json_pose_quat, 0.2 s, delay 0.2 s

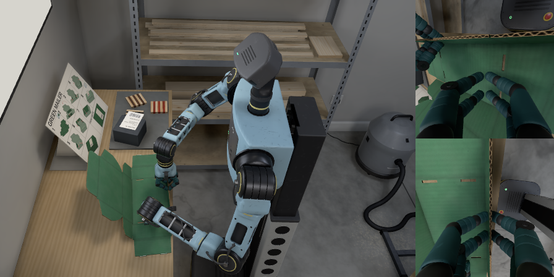R 344 -90 48, 0 0 -100, -99 -12 0, 0, tips 19 1 126, 19 13 129, -19 13 128, -19 1 126. L 395 40 39, 8 -52 -85, -12 84 -53, 1, tips 19 8 131, 19 -9 131, -19 -9 131, -19 10 131. Base. Camera 270 917 1324, -6 -71 -70, -100 2 6
{"right": {"position": [0.344, -0.090, 0.048], "rotation": [0.000, -0.748, 0.664, 0.002], "gripper": 0.000, "thumb": [0.019, 0.001, 0.126], "index": [0.019, 0.013, 0.129], "middle": [-0.019, 0.013, 0.128], "ring": [-0.019, 0.001, 0.126]}, "left": {"position": [0.395, 0.040, 0.039], "rotation": [0.020, -0.067, 0.959, -0.273], "gripper": 0.001, "thumb": [0.019, 0.008, 0.131], "index": [0.019, -0.009, 0.131], "middle": [-0.019, -0.009, 0.131], "ring": [-0.019, 0.010, 0.131]}, "base": [0.000, 0.000, 0.000]}

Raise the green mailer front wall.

{"right": {"position": [0.345, -0.089, 0.043], "rotation": [0.001, -0.747, 0.664, 0.000], "thumb": [0.019, 0.021, 0.111], "index": [0.019, -0.024, 0.101], "middle": [-0.019, -0.024, 0.102], "ring": [-0.019, 0.033, 0.097]}, "left": {"position": [0.354, 0.143, 0.041], "rotation": [0.013, -0.065, 0.973, -0.221], "thumb": [0.019, -0.006, 0.126], "index": [0.019, 0.010, 0.123], "middle": [-0.019, 0.012, 0.123], "ring": [-0.019, -0.010, 0.123]}}
